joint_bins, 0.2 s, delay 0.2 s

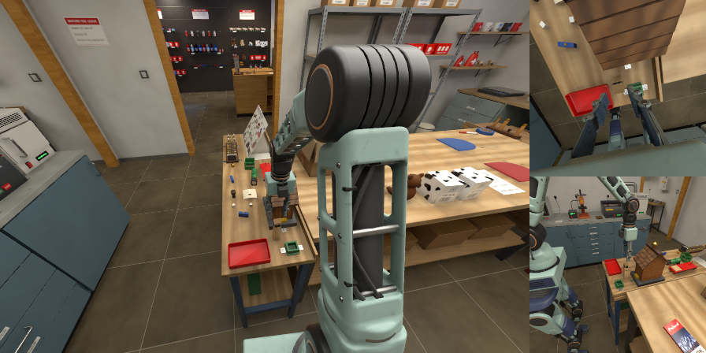R joints -3 23 1 112 0 46 -1, 474 31 184, 0 0 -100, 9 -100 0, 44. Torso joints 450. Base. Camera 6 127 738, 78 -8 -62, -10 -100 0

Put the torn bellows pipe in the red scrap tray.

127 133 127 131 128 120 131 82 128 128 128 128
